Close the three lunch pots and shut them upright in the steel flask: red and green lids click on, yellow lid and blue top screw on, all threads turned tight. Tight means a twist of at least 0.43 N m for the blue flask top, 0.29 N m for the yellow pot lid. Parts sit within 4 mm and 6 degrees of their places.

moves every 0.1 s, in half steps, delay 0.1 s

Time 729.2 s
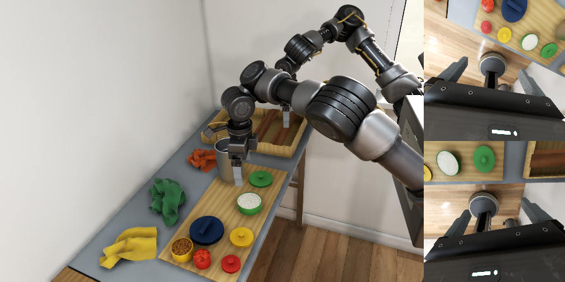C532 R556657529500600500526500597110e613578554 L506641435500600500526500597110e552572389

hold
R500496500 L500494500
R500484500e500484500 L500482500e500484500
R500466500e500466500 L500466500e500466498
R502450500e500452500 L502452500e500452500
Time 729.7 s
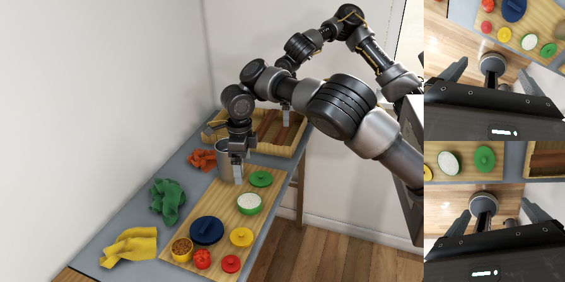C532 R556655529500600500526500597110e613577554 L506639435500600500526500597110e553571390

R502442498e502448498 L502442498e504448504
R502444498e502448498 L500444498e504450504
R500448500e500452498 L500450500e502452502
R500454500e500454500 L500456500e500454500
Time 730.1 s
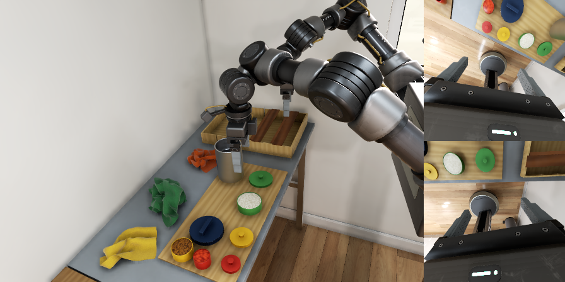C532 R557644529500600500526500597110e613567553 L506628435500600500526500597110e553561390

R498458500e500456500 L500458500e498456500
R500458500e500456500 L500458500e498458500
R500460500e498458502 L500460500e498458498
R502470500e496464504 L500470498e494462494
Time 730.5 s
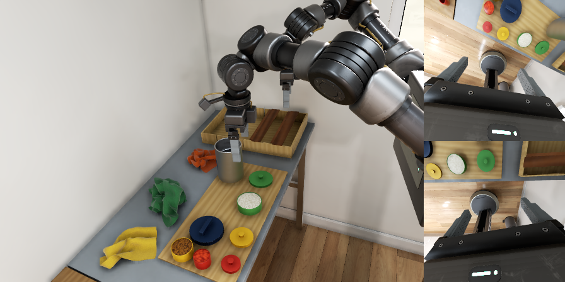C532 R556635529500600500526500597110e613557553 L506619435500600500526500597110e553552390

L500486498
R500498500
hold
hold
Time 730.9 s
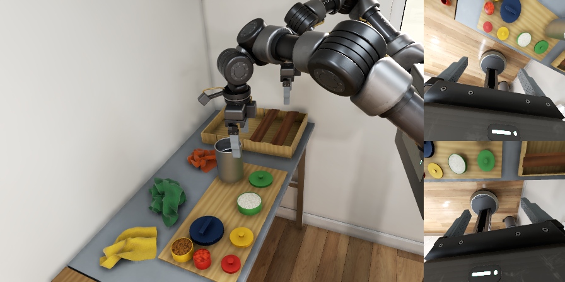C532 R557632529500600500526500597110e613553554 L506617435500600500526500597110e552548389

hold
L502498500
B501500496
B504500487
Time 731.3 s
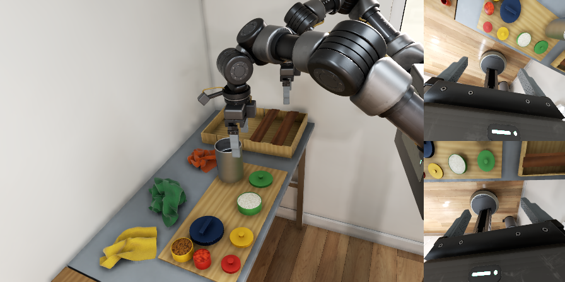C532 R557632529500600500526500597110e613553554 L506617435500600500526500597110e553548389

B509500474
B514500461
L498502508 B517499449
R500502508 B520499439
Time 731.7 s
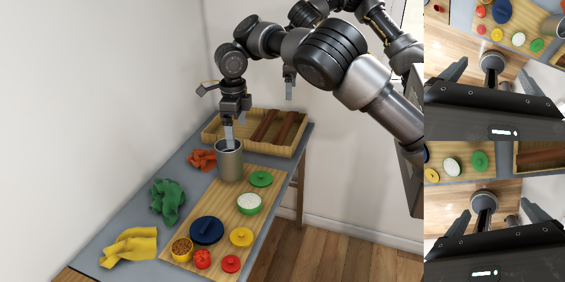C532 R562632538500600500535500594110e619553557 L503617449500600500535500594110e547548397

L502500506 B523499433
B525498429
L502498500 B525498425
R502500500 B525498425
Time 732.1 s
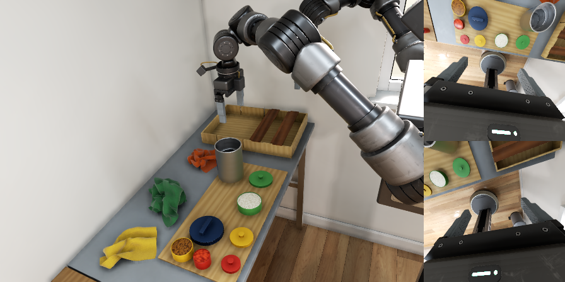C532 R579632559500600500554500584110e638553565 L503617484500600500554500584110e535548423

B525498428
L502498500 B524498430
B521499438
R500498498 B518499447
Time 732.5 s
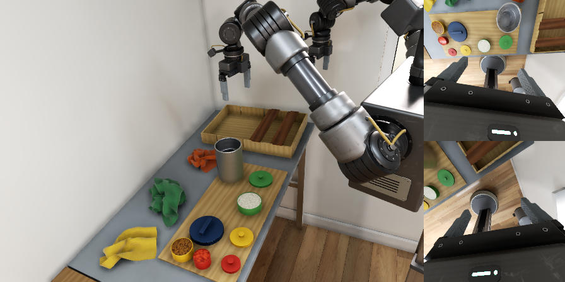C532 R600632575500600500570500571110e660553569 L510617519500600500570500571110e528548453

L500498494 B515499457
R498496494 B511499467
B507500481
R498498496 L498500494
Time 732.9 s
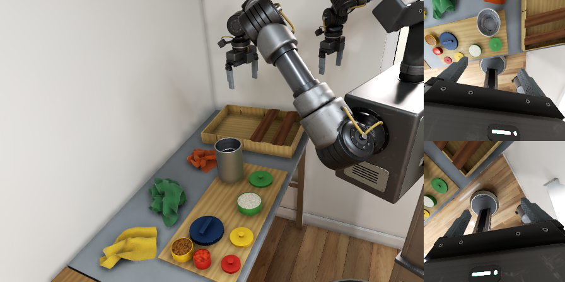C532 R613632582500600500578500562110e673553569 L517617537500600500578500562110e527548472

R496498496 L496500494
hold
hold
hold
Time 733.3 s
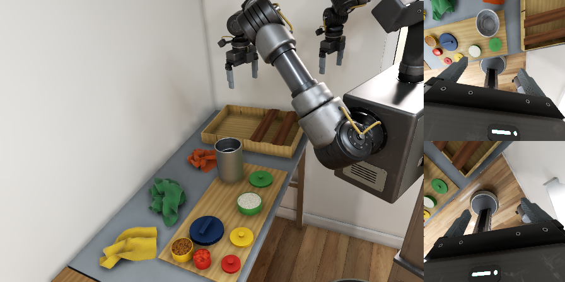C532 R613632582500600500579500562110e673553569 L516617537500600500579500562110e527548473

R502502502
hold
hold
hold
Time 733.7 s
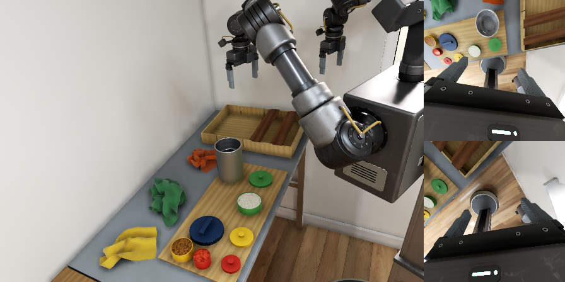C532 R613632583500600500579500562110e673553569 L517617538500600500579500562110e527548473

hold
hold
L498508490500502500500
L495518478500504500500
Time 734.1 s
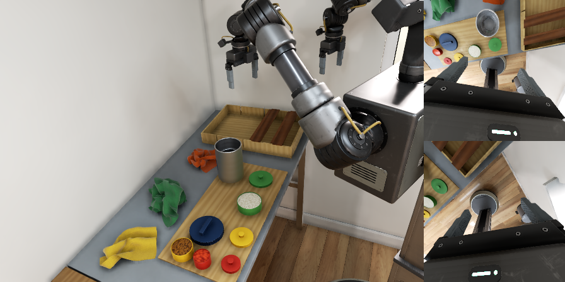C532 R613632582500600500579500562110e673553569 L517617537500600500579500562110e527548473

L490532458500506500500
L486544442500508500460
L481556427500512500460
L479564419500514500460
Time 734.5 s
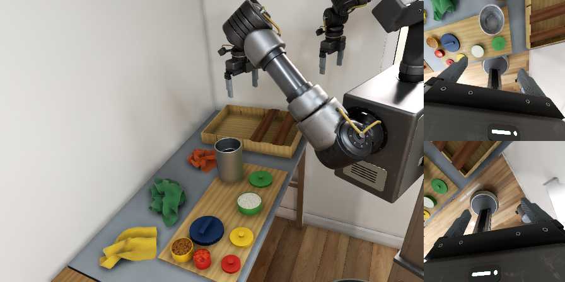C532 R613632582500600500579500562110e673553569 L515624528500600500581500558110e517548466

L479568415500514498460e423520431
L481568413500514498460
L481568413500514500466
L481570411500516500500
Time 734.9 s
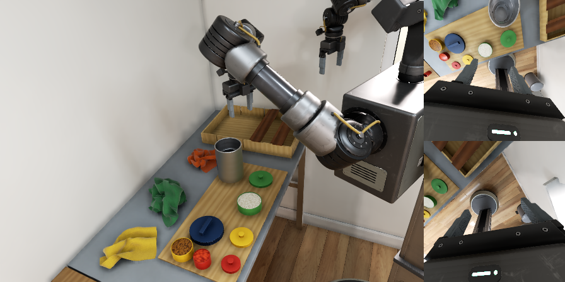C532 R613632582500600500579500562110e673553569 L511638511500600500587500549062e501552452

L479570413498516500500
L479568415498514500500
L481570415500514500500e456536442
L481570415500514500500e452550438
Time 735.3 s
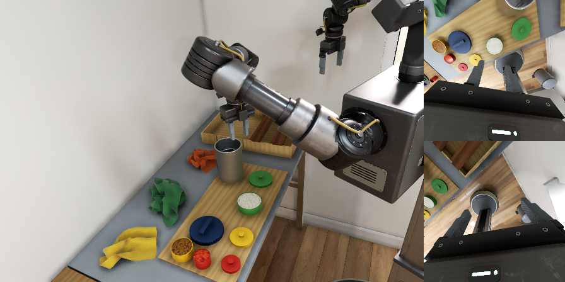C532 R613632582500600500579500562110e673553569 L507652494500600500592500540044e490560440

L481570413500514500500e450562438
L481570413500516500500e454564436
L479570413500516500500
L479568413498514500500
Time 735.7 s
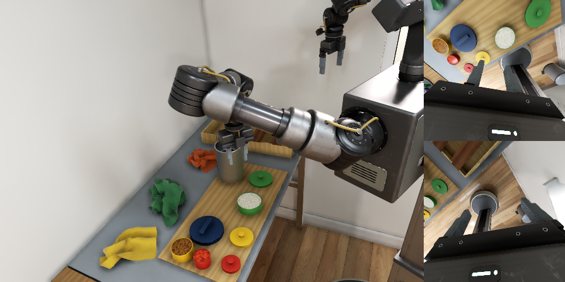C532 R613632582500600500579500562110e673553569 L503666476500600501595500530044e480571427

L479568413498514500500
L479568415500514500500
L477568415500514500500e481578413
L477570415500514500500
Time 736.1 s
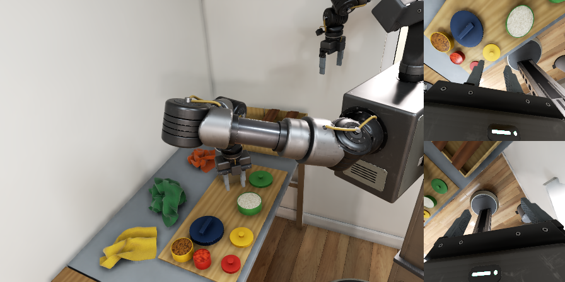C532 R613632582500600500579500562110e673553569 L499681459500600500598500520044e475583412

L477574417500514500500
L477576421500514500500e503574412
L479578423498514500500e509576416
L479576427500514502500e515570417
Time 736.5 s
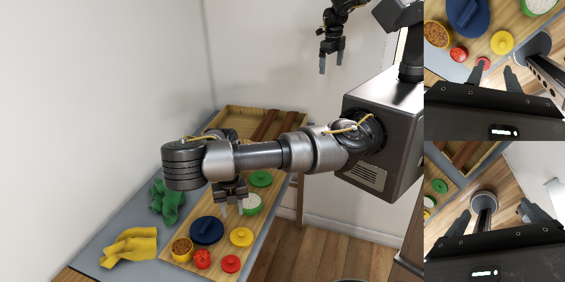C532 R613632582500600500579500562110e673553569 L494696442501600500599499510044e473599393

L483570435500514502500e519556425
Re500496500 L484564441500512500500e520544439
L488558452500510500500e518534455
L489548462500508500500e515524465
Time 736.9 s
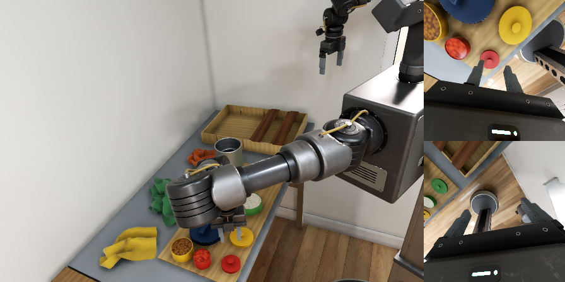C532 R613632582500600500579500562110e673553569 L491710429501600500600499501044e477611379

L493538474500506502500e509516480
L493528482500504502500e507514486
L498516490
L500510494500502500500
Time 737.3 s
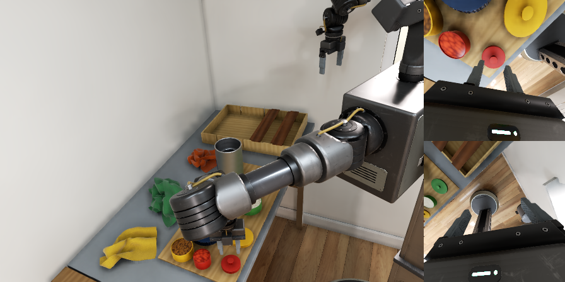C532 R613632582500600500579500562110e673553569 L489717424500600500600500497044e479615374

L500504498
hold
hold
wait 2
L500510500500500500492
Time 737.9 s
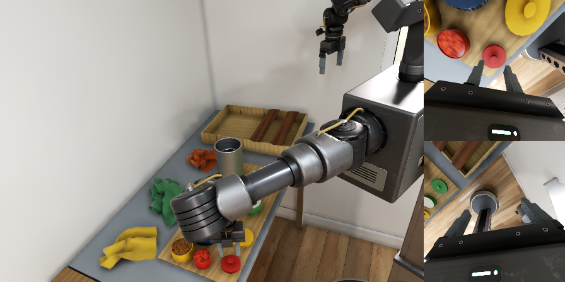C532 R613632582500600500579500562110e673553569 L489718424500600500600500496044e480615373

L498524500
L498538500
L498546500
L500542502
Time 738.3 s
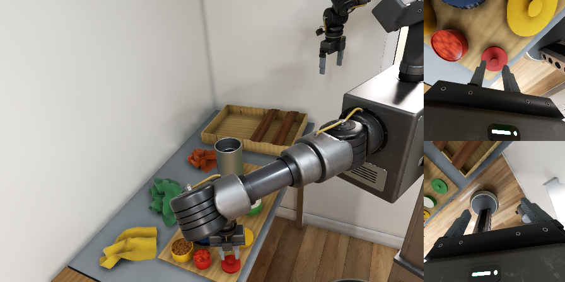C532 R613632582500600500579500562110e673553569 L489724424500600500600500496036e479617375

L500532500
L500518500
L502510500
hold
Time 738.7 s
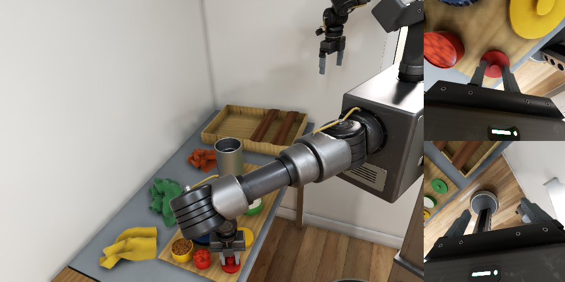C532 R613632582500600500579500562110e673553569 L489729424500600500600500496036e478620378

hold
hold
L500500500500500500464
hold
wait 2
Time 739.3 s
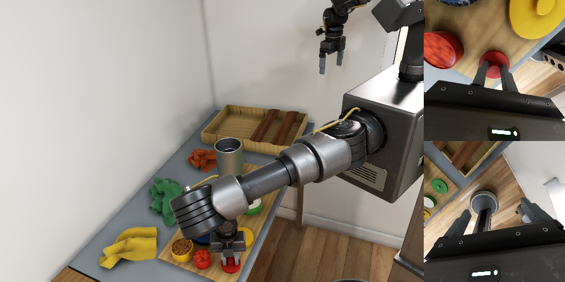C532 R613632582500600500579500562110e673553569 L489730424500600500600500496022e478620378

hold
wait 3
L500488500
L496474500500498500500
L486456503500496500500
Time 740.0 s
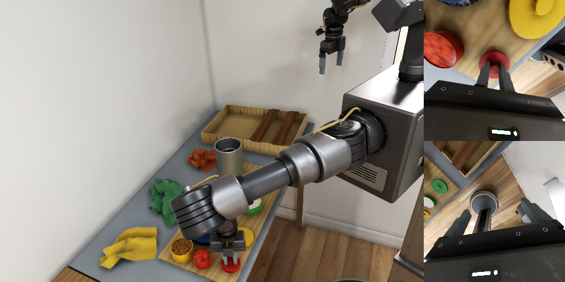C532 R613632582500600500579500562110e673553569 L489728424500600500600500497021e478620378

L476444507500494500500
L457440516500494500500
L441442520500494500500
L431454523500492500500
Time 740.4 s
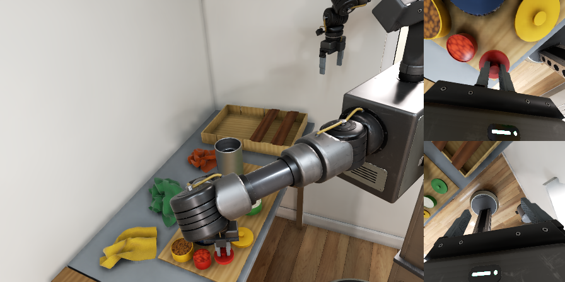C532 R613632582500600500579500562110e673553569 L482717426500600500600500500021e479616374

L433466523498492500500
L441480520498494500500
L451488516500496500500
L460492512e493490514
